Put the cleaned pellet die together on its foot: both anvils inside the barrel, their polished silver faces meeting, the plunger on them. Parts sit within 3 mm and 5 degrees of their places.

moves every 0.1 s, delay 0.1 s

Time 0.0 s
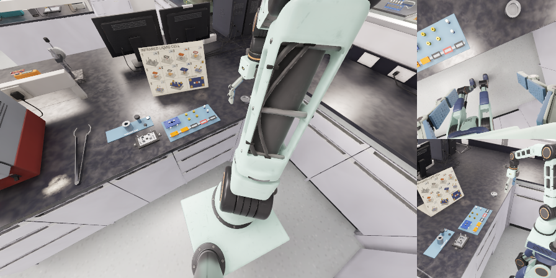C556 R549607380501600500593499536138e533501301

hold
B505499500
B518497500
B533494500
B541492501
B539492501
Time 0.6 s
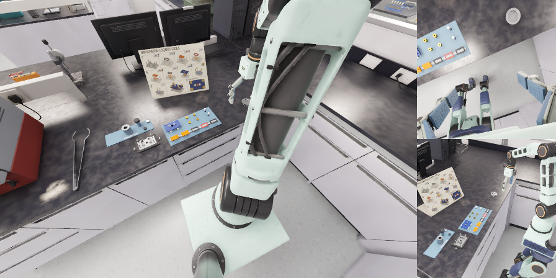C556 R549607380500600501593499536138e532501301

B527495500
hold
hold
hold
hold
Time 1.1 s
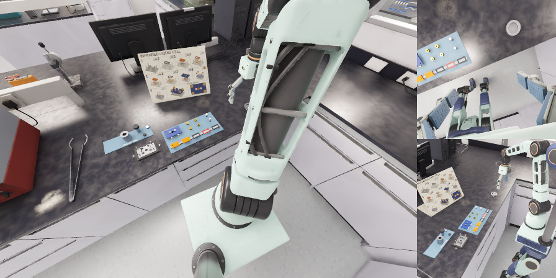C556 R549607380501600500593499536138e532501301

hold
hold
R492501500500501500460
R483503500500502500460
R472504500500503500460
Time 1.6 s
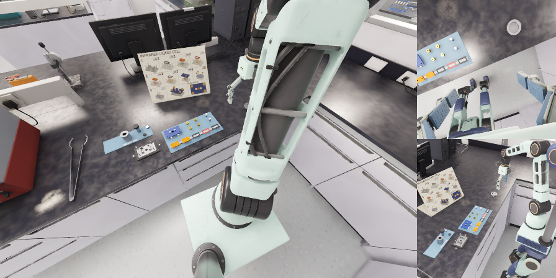C556 R547608380500600500594499535136e532501301

R464505500500504500460
R455507500500505500460
R449508501500507500460
R447508501500508500460
R446508500500508500460
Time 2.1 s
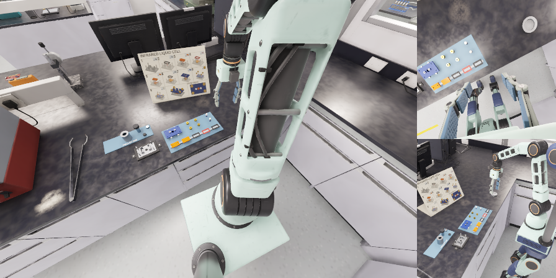C556 R527611380501600501596499527077e527501301

R446508500500509501471
R446509500500509501500
R448509501500509501500
R447508501500510500500
R447508501500510500500
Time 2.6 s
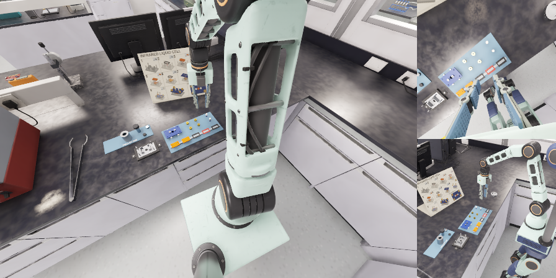C556 R495616380501600500600499509034e519503306

R446508501500510501500
R447508501500510501500
R448508501500510501500
R447508500500510501500
R447508500500510500500
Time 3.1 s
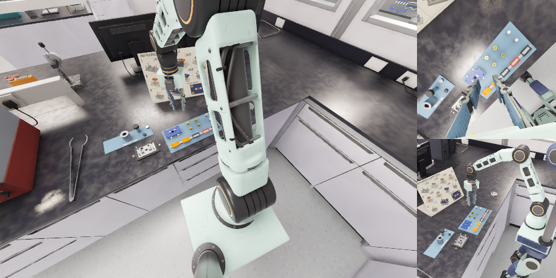C556 R466620381501600500600499490034e507509314

R446508501501510500500
R447509501501510501500
R448509501500509501500
R447511501500508501500
R448514501500508501500
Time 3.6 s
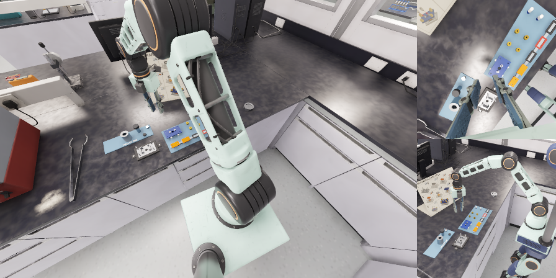C556 R437625382501600499596499472034e491519320

R450516500501508501500
R458519501501506501500
R465521500500505501500
R479520501500503501500
R489517501501502501500
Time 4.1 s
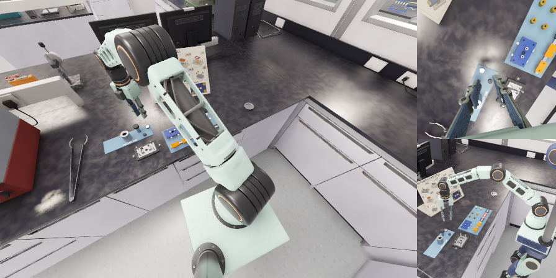C556 R414635382500600499592499461034e475535324

R497510500
R499503500
hold
R500499500500500500500
hold
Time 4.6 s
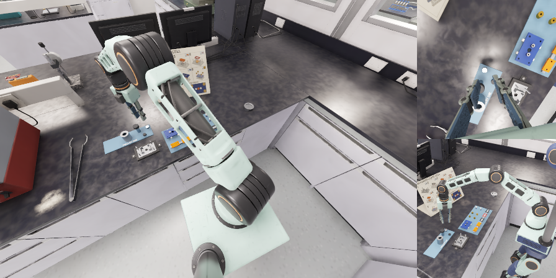C556 R413638382500600500592500460034e473538325

R500501500
R500504503
R500508505
R500510506
R500510506
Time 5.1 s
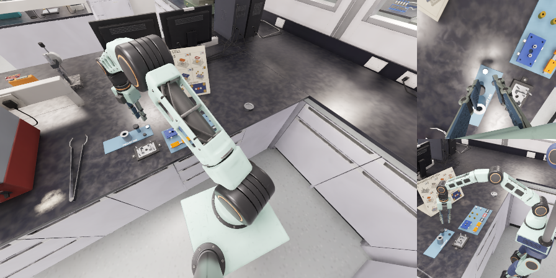C556 R413641383500600500592500460034e472539326

R500512504
R500517501
R500524500
R500528500
R500526500
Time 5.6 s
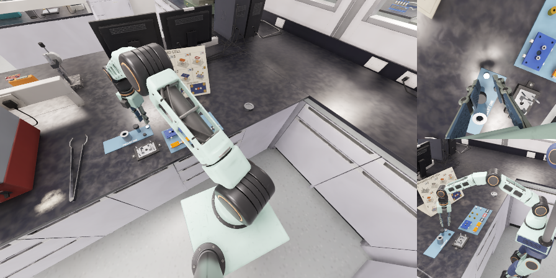C556 R413650385500600500592500460034e471544328

R500519500
R500510500
hold
hold
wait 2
R500504499
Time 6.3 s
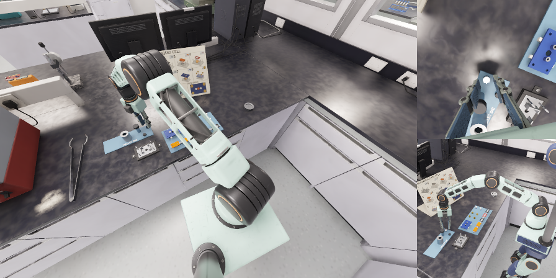C556 R413657385500600500592500460034e469548330

R500508499
R499509499
R499507500500500500481
R500505500
R501503500
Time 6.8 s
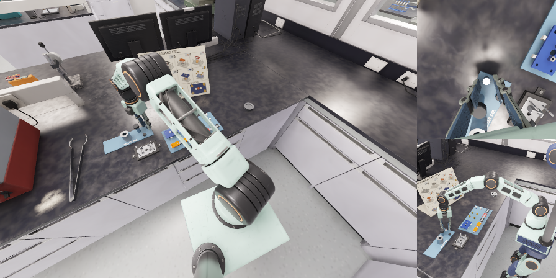C556 R413660384500600500592500460029e469550330

hold
R500501500
hold
R500501500500500500496
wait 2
R500492500500500500490
R500482500
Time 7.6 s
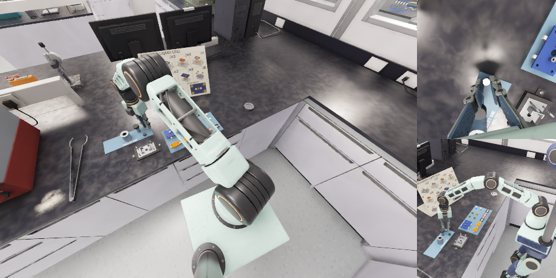C556 R413660384500600500592500460018e469550330

R500469500
R503462501
R516461505
R531468509
R544481512e529475504
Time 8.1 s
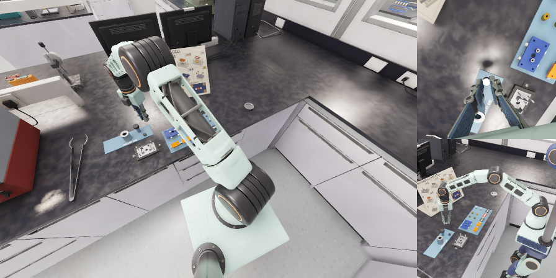C556 R416645385500600501592500460018e473541328

R551493513
R554500514
R553500515
R553500515
R553500515
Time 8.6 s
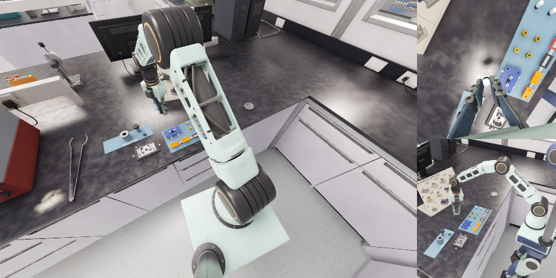C556 R442640392499600500592501460018e489529329

R553500514
R553500514
R554500515
R553500515
R553500515
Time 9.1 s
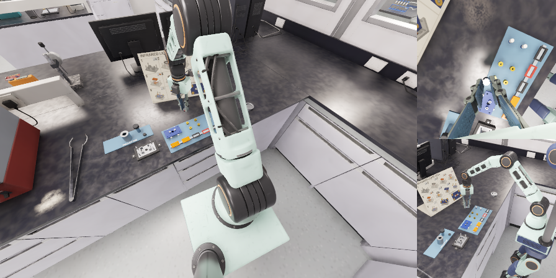C556 R474640401500600500592500460018e502524332

R554500514
R554500515
R554500515
R554500515
R554500515
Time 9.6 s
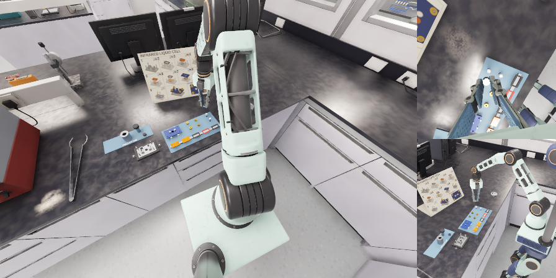C556 R503640408500600500592500460018e515523335

R554500515
R553500515
R553500514
R554500514e529510508
R553500515e529512508
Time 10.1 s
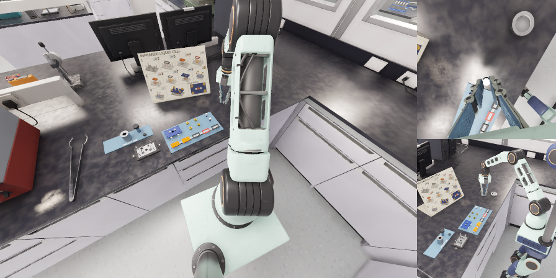C556 R533640416500600500592500460018e528527339

R554500515e526514509
R554500515e525517509
R552501514501500500500e524519509
R551505514
R547510513
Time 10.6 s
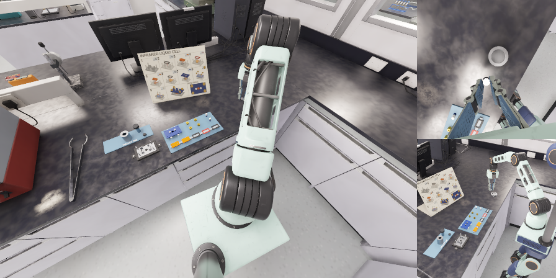C556 R561640424500600500592500460018e543536344

R536519510
R522526506
R510524503
R504517501
R501508501
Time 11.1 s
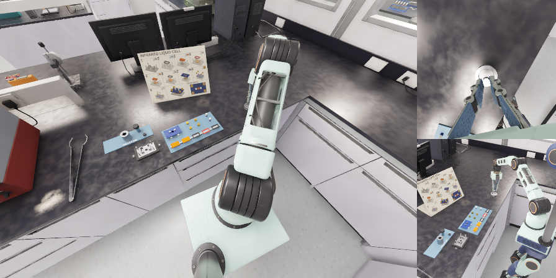C556 R575651427500600500592500460018e551548349

R500503500
hold
hold
R499504500
R499508500
R499511500
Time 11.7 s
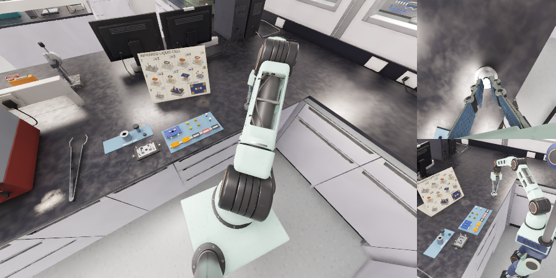C556 R575653428500600500592500460018e552549350

R500512500
R500511500
R500508500
R500505500
R500503500500500500510
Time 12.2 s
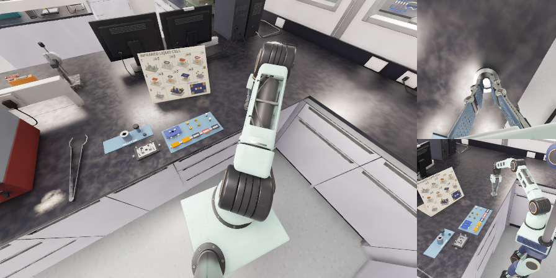C556 R575658427500600500592500460018e552552351

R500501500500500500508
hold
hold
hold
hold
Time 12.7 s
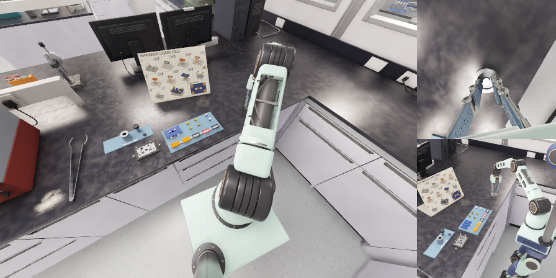C556 R575659428500600500592500460025e552552351

R500492500
R499481500
R494468498
R487462495500500500508
R473465490500497500500
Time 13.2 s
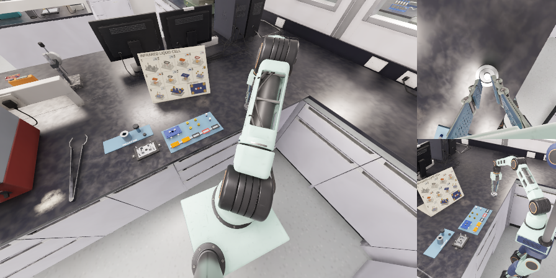C556 R573649427500600500592500460026e551548349

R460474486499495500500
R451486483499493500500
R448495482499492500500
R447499481499492500500
R447500481500491501500
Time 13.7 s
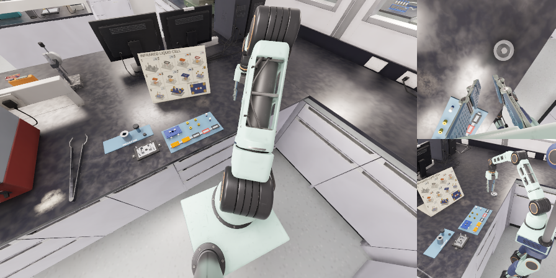C556 R550640419501600500595499470034e540531342

R447500481500491501500
R448500481499490500500
R447500481499490500500
R447500481500489500500
R447500481500489501500
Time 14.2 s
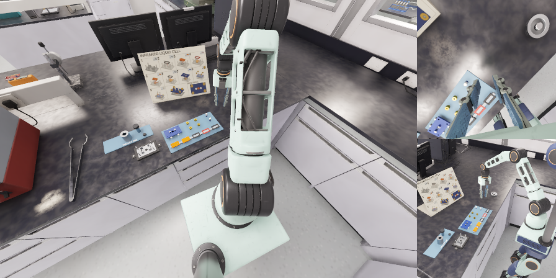C556 R521640409501600500599500488034e528523335

R447500481499489501500
R448500482499489500500e483495494
R447500481500489500500e483496495
R447500481500489500500
R448500481500489500500
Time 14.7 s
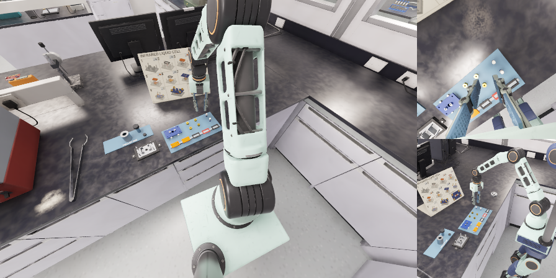C556 R493640398500600500600500509034e518519331

R447500482500489501500
R448500482499489501500
R448500482499490500500
R446500481500490500500
R447500481500490500500
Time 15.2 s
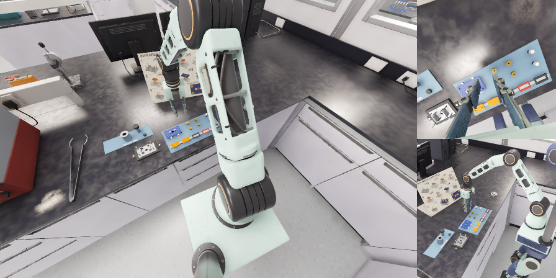C556 R464640388501600500596500529034e506520329

R448500481500490501500
R448500481500491501500
R448500481500491500500
R446500481500492500500
R447501482500493501500
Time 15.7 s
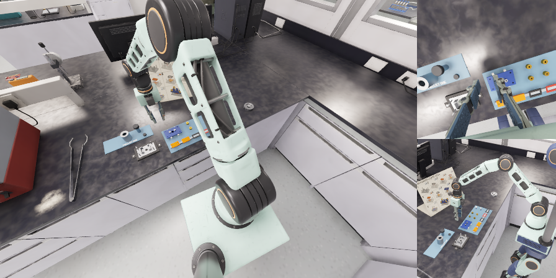C556 R435640378501600500589499545034e492525327

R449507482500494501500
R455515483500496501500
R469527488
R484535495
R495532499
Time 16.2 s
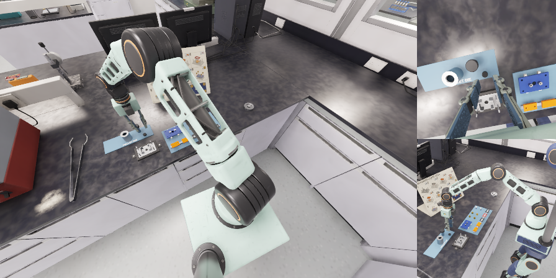C556 R413648370500600500585500552034e477535327

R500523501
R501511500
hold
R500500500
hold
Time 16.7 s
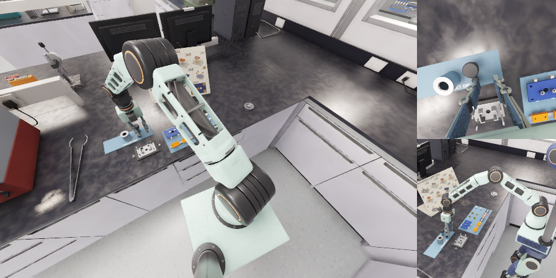C556 R412657370500600500585500552034e474541329

R500499500
R500492500
R500485500500500500524
R500477500
R500474500e507489497
R500476500e507491498
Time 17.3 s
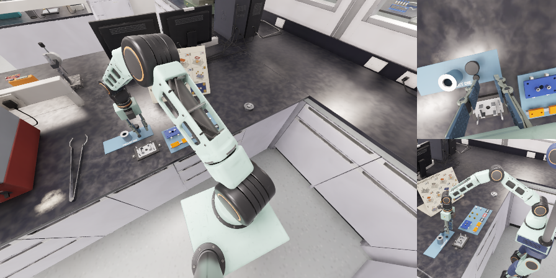C556 R412651370500600500586500552044e476538327

R501482500
R501490500
R500496500
hold
hold
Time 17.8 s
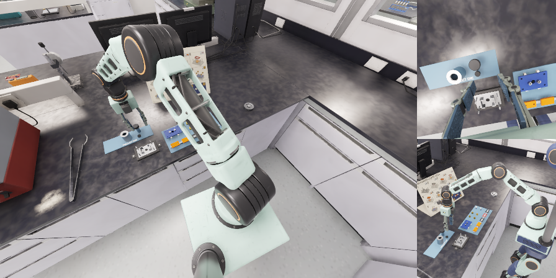C556 R412642370499600500586501552058e478534326

hold
hold
R495502499500493500476
R491504497500487500500
R488504495500485500500
R489503495500485500500
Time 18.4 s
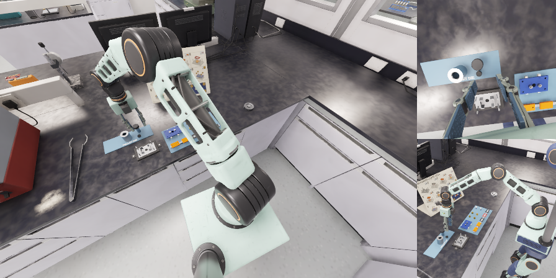C556 R411643370500600500582500558051e477536327

R489504496501484500500
R490505497500485500500
R493508498500491500500
R498513500
R500519500
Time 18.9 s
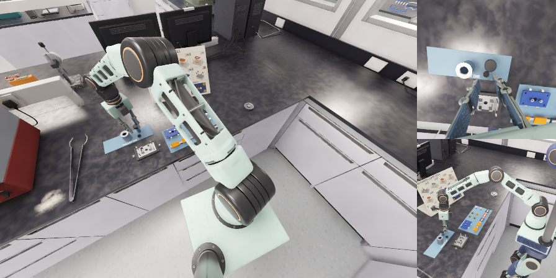C556 R405645368500600500563500578034e474540328

R500523500
R500524500
R500522500
R500518499
R500513500500500500481
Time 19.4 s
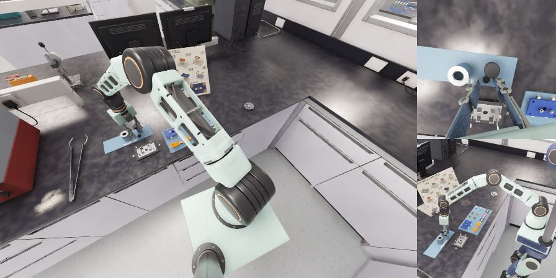C556 R405658368500600500563500578034e472545330

R500507500
R500503500
R500501500
hold
hold
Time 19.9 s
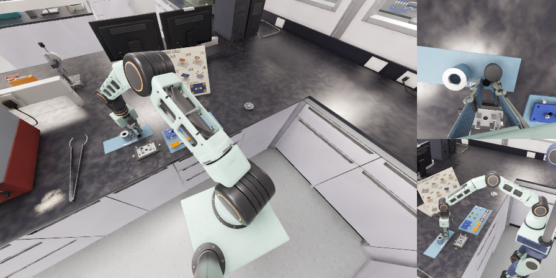C556 R405661368500600500563500578018e471547330

R500500500500500500495
hold
hold
R500491500500500500490
R500481500
R501469500
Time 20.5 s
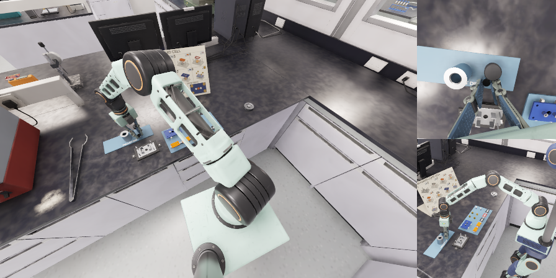C556 R405659368500600500563500578018e471546330

R503463501
R516463506
R531468511
R544481516
R550493518
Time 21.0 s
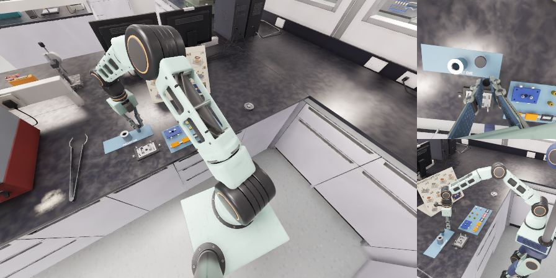C556 R414641371500600500563500578018e479535328

R552500519
R553500519e533486507
R553500519500500500500
R552500519
R553500519
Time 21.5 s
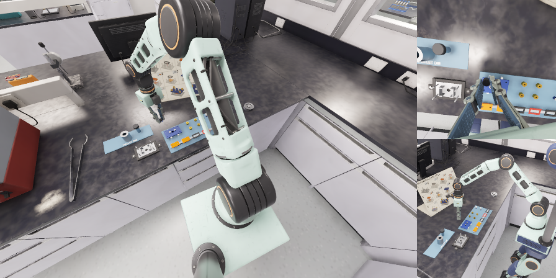C556 R442641381499600500563500578018e496525330

R553500519
R552500519
R552500519
R552500519
R552500518
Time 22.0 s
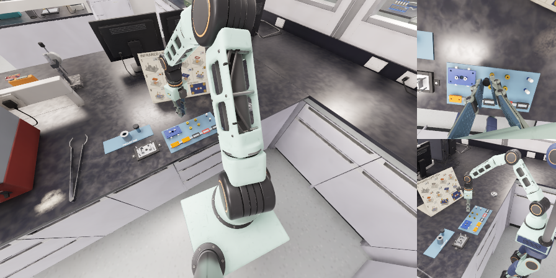C556 R471641391500600500563500578018e512521332

R552500518
R552500519
R552500519
R553500519
R552500519
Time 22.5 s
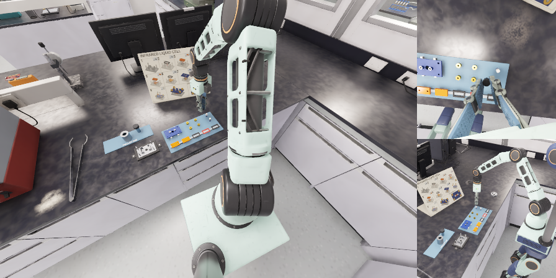C556 R500641401500600500563500578018e525521333

R552500519
R553500519
R553500519
R552500519e527511506
R552500519e527513506
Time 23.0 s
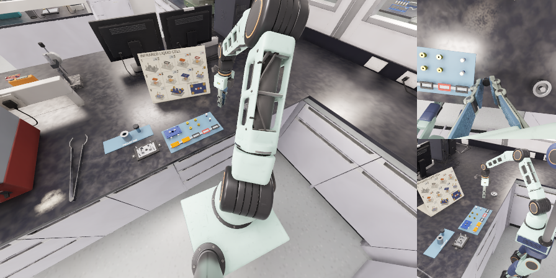C556 R528641411500600499563500578018e538525337

R553500519e524515507
R552500519
R553500519
R552501519
R550506518501500500500
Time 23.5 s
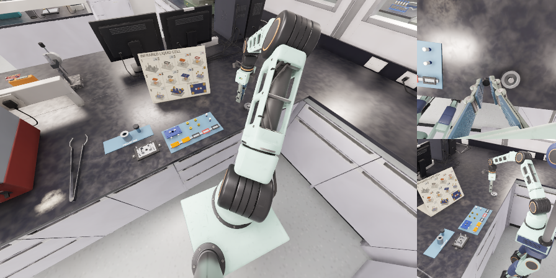C556 R557641421500600499563501578018e551535341

R545513517
R532523512
R518528507
R507525503
R502517501
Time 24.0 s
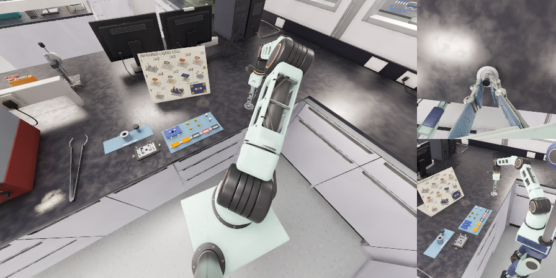C556 R575651428500600499563500578018e559549347

R500509500
hold
hold
hold
R500502500
R500505500
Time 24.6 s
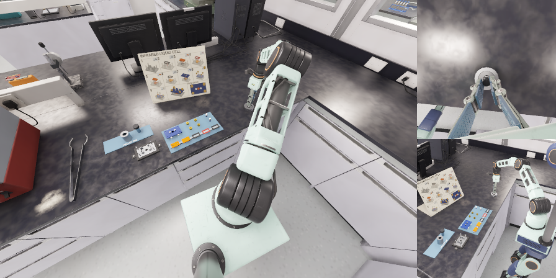C556 R575655428500600500563500578018e560552348

R500506500
R500504500
R500503500
R500502500500500500512
hold
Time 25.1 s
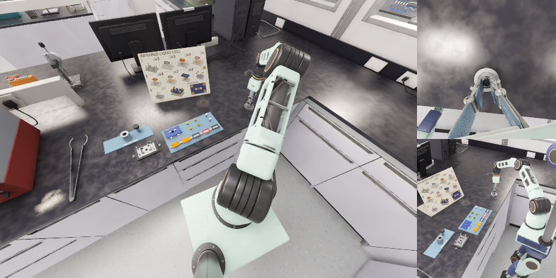C556 R575657428500600500563500578018e560553348

hold
hold
hold
hold
R500490500
R499480500
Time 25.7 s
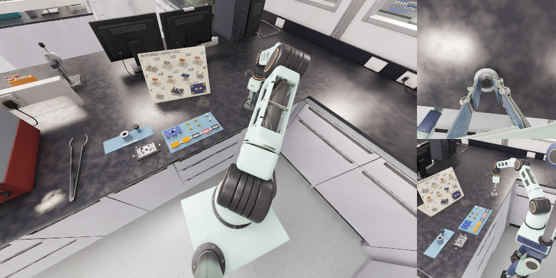C556 R575657428500600500563500578030e560553348

R494469498
R485465494500500500530
R470470489500498500500
R456481485500497500500
R448492482499496500500
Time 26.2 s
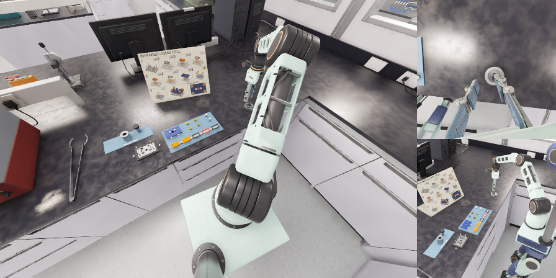C556 R566642425500600501561499579047e556542344

R447498481499496500500
R446500481499496501500
R446500481499495501500
R447500482500495500500
R446500481500495500500
